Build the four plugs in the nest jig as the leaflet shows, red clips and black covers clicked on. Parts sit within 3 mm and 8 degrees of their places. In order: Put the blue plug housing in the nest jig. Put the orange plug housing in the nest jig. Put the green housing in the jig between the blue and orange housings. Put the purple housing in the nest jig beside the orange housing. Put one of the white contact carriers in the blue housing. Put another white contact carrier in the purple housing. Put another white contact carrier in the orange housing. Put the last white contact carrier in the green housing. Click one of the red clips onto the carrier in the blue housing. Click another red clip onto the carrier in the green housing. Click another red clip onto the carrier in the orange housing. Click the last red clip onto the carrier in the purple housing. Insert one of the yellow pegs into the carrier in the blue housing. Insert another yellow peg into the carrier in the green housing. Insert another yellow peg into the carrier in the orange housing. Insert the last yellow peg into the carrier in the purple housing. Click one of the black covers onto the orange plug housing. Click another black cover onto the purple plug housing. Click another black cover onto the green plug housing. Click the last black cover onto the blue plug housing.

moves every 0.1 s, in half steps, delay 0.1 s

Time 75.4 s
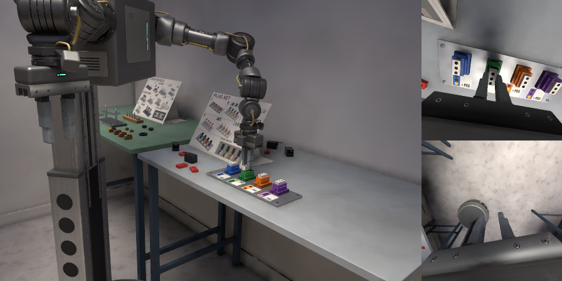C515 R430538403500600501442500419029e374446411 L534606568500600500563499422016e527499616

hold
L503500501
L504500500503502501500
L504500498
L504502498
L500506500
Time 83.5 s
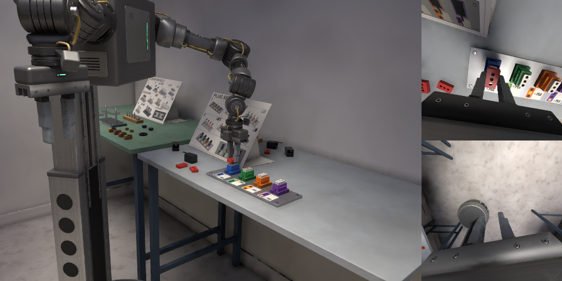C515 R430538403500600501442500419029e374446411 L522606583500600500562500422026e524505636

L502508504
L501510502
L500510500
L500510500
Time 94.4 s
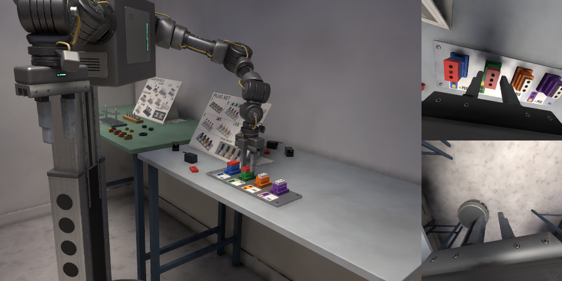C515 R430538403500600501442500419029e374446411 L535609568500600500562500422039e525508619

L498496501
L495480503500496500500
L486462507500490500508
L449458524500470500500
L409466542500446500500e497494560
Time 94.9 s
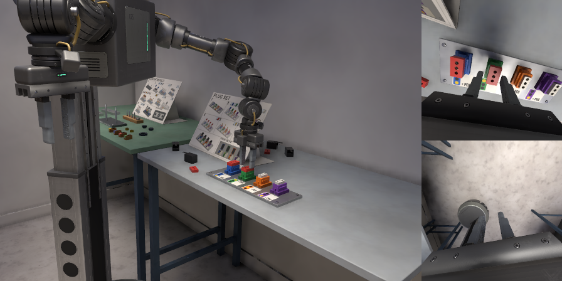C515 R430538403500600501442500419029e374446411 L533605569500600500566500425039e525506621

L382480559500424500500
L373490563500410500500e491508556
L369500565501404502500e490514546
L374506561501406502500e494508528
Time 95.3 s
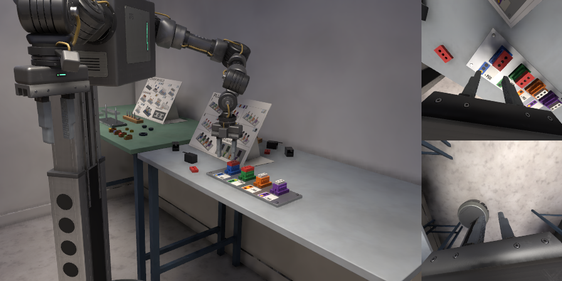C515 R430538403500600501442500419029e374446411 L511601580501600500594499466047e524507633

L383514556501414502500e491520518
L393520551501426502500e488532511
L414528542499444503500e482542514
L435532531501460502500e483544511
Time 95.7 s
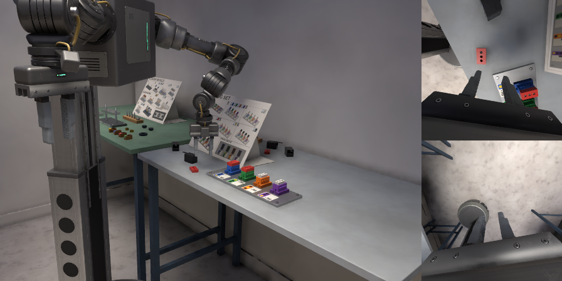C515 R430538403500600501442500419029e374446411 L490604590500600500598500519047e522511637

L459532521501476502500e483538511
L477526512500488500500e486528507
L491518505500496500500
L498510501
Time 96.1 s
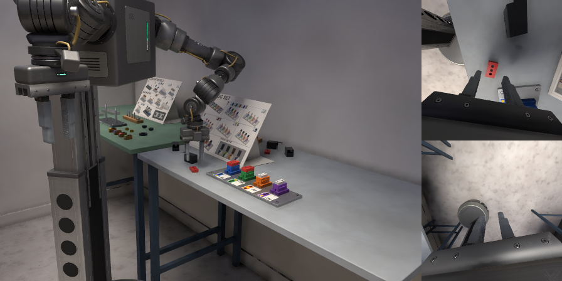C515 R430538403500600501442500419029e374446411 L483609594500600500594500534047e519518639

hold
hold
hold
L500516500
L500532500499502498500
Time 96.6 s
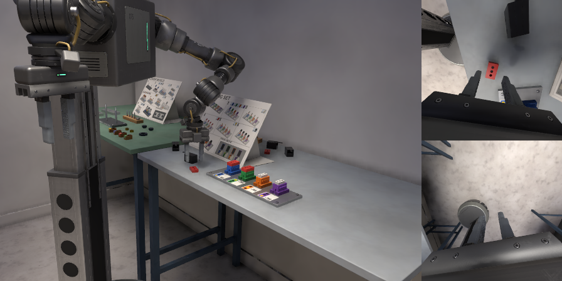C515 R430538403500600501442500419029e374446411 L483610594499600500594500533047e519519639

L498544501
L500542500
L500534500
L500522500500500500460
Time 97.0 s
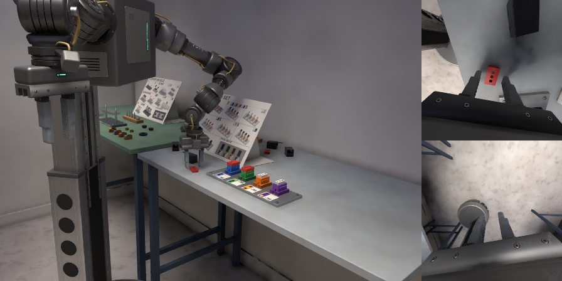C515 R430538403500600501442500419029e374446411 L483618594500600500595500533047e516524641

L500512500500500500460
L500504500500500500460
L500500500500500500464
hold
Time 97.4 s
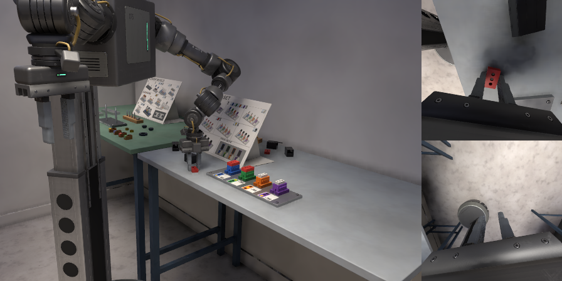C515 R430538403500600501442500419029e374446411 L483620594500600500595500533026e515526641

hold
L500496500
L504478498500504500500
L512456494500510500500
L544436473500526500500
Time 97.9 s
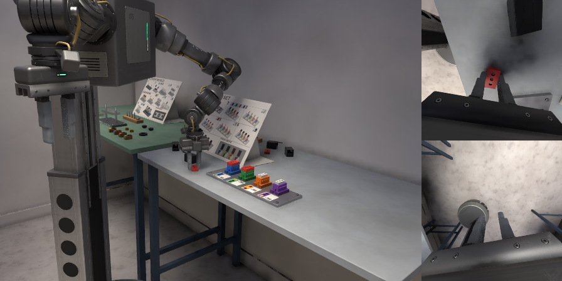C515 R430538403500600501442500419029e374446411 L483618594500600500595500531026e515525641

L576432452500542500500e541424458
L606438431500558500500e542416447
L620452422500570500500
L627466419500576500500
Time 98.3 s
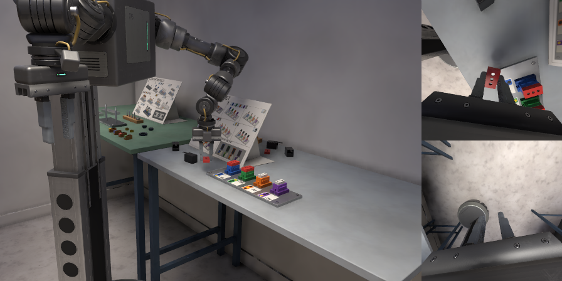C515 R430538403500600501442500419029e374446411 L498606584500600500600500502026e522512635

L629476418500578500500
L627484419500576500500
L625492420499574498500e510464416
L619498425499566498500e505472410
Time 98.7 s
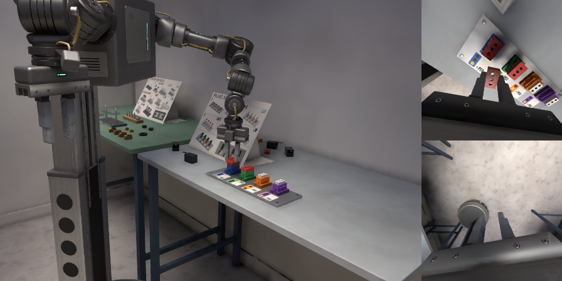C515 R430538403500600501442500419029e374446411 L522601568499600500588501453026e526503623

L610506430499556498500e497482407
L590510442499542498500
L570516457499530498500
L545518474499518498500
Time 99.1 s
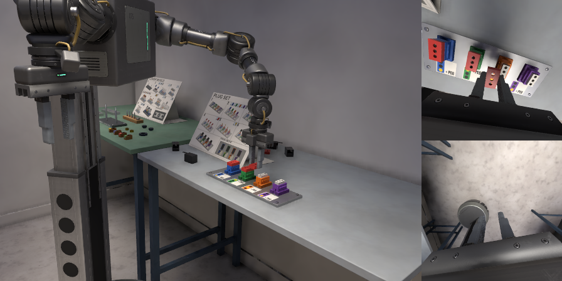C515 R430538403500600501442500419029e374446411 L542602555499600500567501426026e526499605

L527518486
L512514494
L505510497
hold
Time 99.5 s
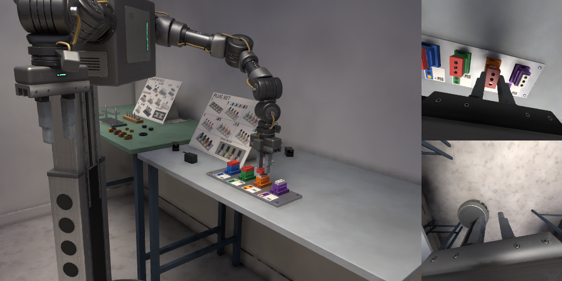C515 R430538403500600501442500419029e374446411 L547606552499600500563500422026e524501598

hold
hold
L500504504502502499500
L500506504
L499510503501502497500
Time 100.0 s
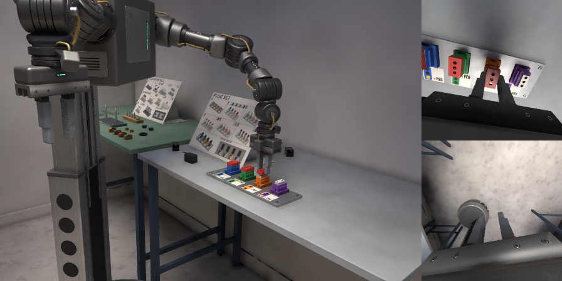C515 R430538403500600501442500419029e374446411 L547606553500600500562500422026e524502597

L498510501
L498510501
L501510502
L500510500
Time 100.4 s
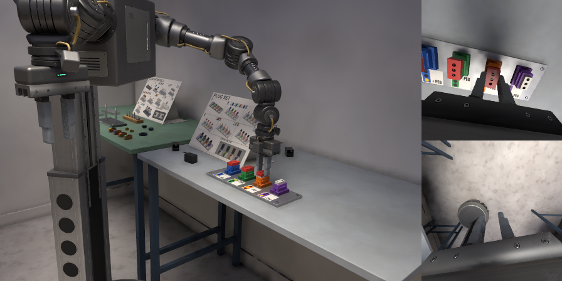C515 R430538403500600501442500419029e374446411 L547608553501600500562500422026e524503597

L500508500
L500504500
hold
hold
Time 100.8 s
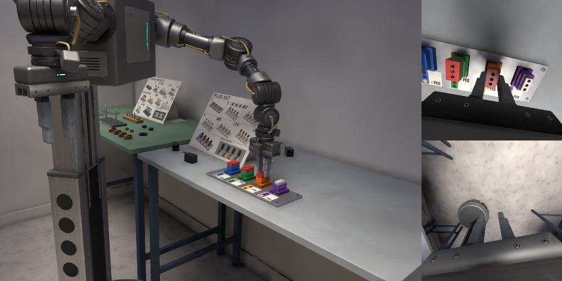C515 R430538403500600501442500419029e374446411 L547609553501600500562500422026e523504597

L500510500
L500516500
L500518500
L498520501
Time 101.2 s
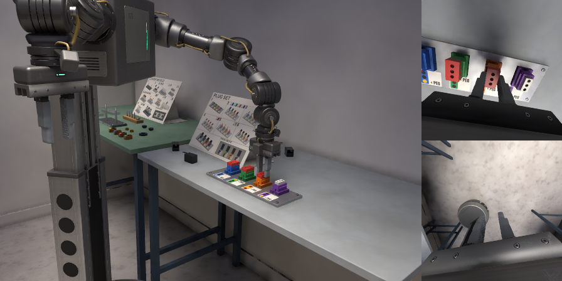C515 R429538403500600501442500419029e374446411 L547609553501600500562499422026e523504597

L501512502
L499506503
L499500503
L499494503
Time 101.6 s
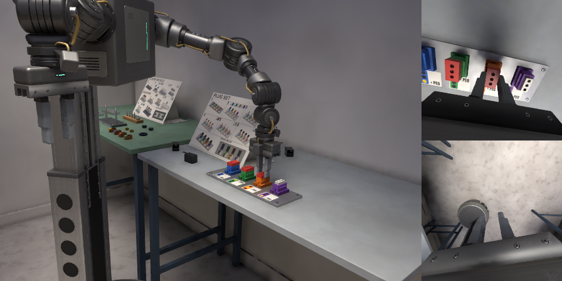C515 R430539403500600501442501419029e374446411 L547609553501600500562499422026e523504597

L501498502
L500502500
hold
hold
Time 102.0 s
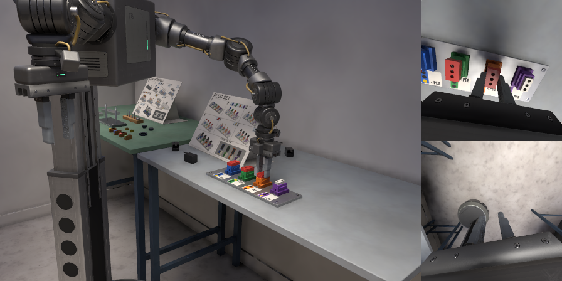C515 R430538403500600501442500419029e374446411 L547609553501600500562500422026e523504597

hold
L501502502500500500513
hold
hold
hold
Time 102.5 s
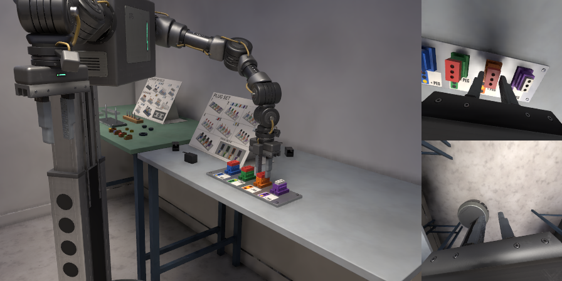C515 R430538403500600501442500419029e374446411 L547609553501600500562500422039e523504597

L500498500
L498482501
L497462506500498500508
L492440533500488500500
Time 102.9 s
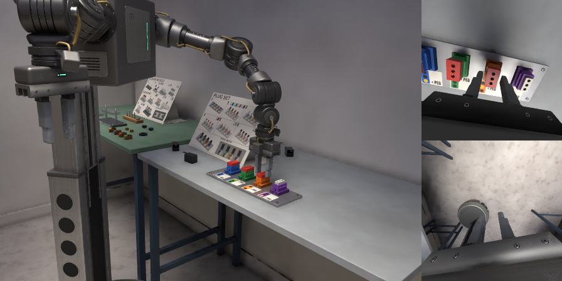C515 R430538403500600501442500419029e374446411 L547608553501600500562500422045e523504597

L484430565500476500500
L475434596500466500500e522450617
L469448610499462503500e513460621
L469468610499464503500
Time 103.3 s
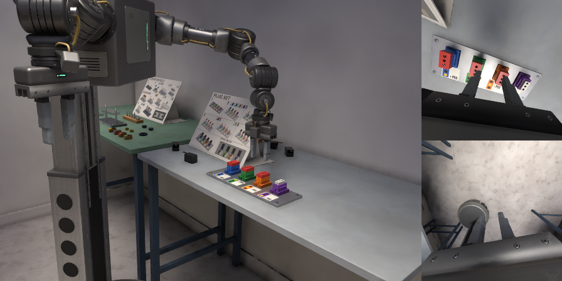C515 R430539403500600501442501419029e374446411 L544595566502600501574499433047e528495612

L474482597499470503500
L477500577501478502500
L484510556501484502500
L490518537
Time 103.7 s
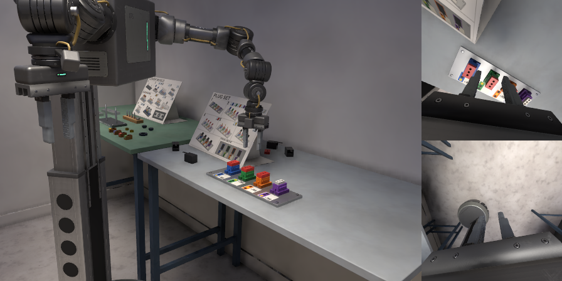C515 R430538403500600501442500419029e374446411 L539592583501600500585500447047e527492632

L495518521500496500500
L497514508
L499508503
hold
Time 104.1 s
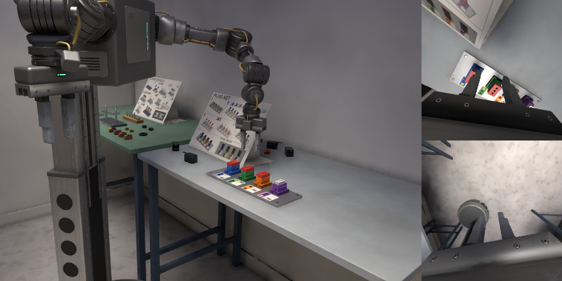C515 R430538403500600501442500419029e374446411 L538596587501600500587500450047e526494637

hold
hold
B504500498
B516500492
B532500485
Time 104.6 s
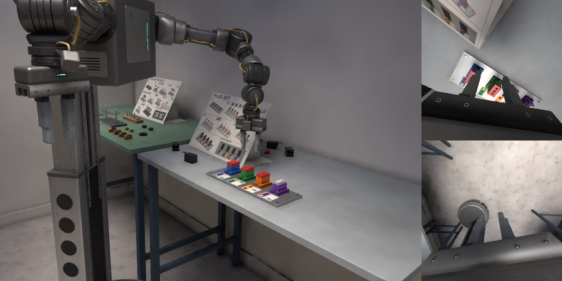C515 R430538403500600501442500419029e374446411 L538596587501600500587500450047e527494637

B545499479
B551499477
B550499478
B542499482
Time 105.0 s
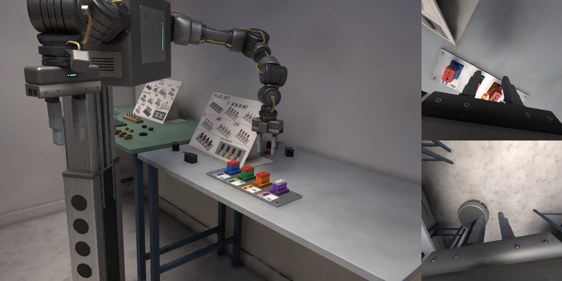C515 R438538399500600501437500422029e383446410 L556596576501600500584499445047e547494627

B528500487
hold
hold
hold
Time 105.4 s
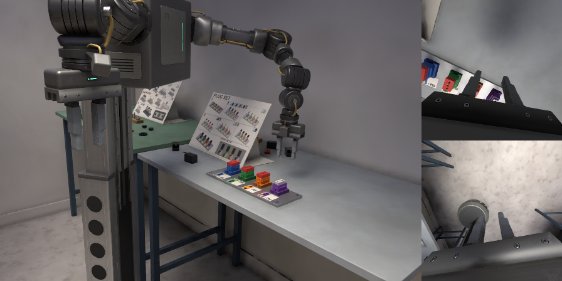C515 R445539395499600501434500424029e389446408 L569596568500600500582500442047e562494619

hold
hold
hold
hold
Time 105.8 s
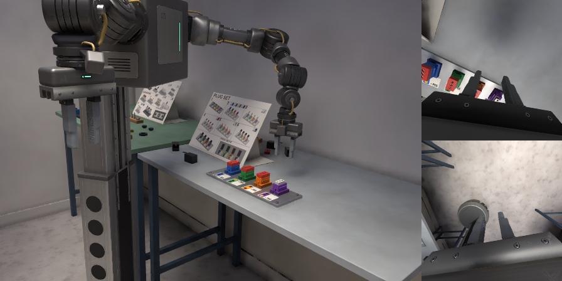C515 R444538395500600501434500424029e389446409 L568596568501600500582500442047e561494619

hold
hold
hold
hold
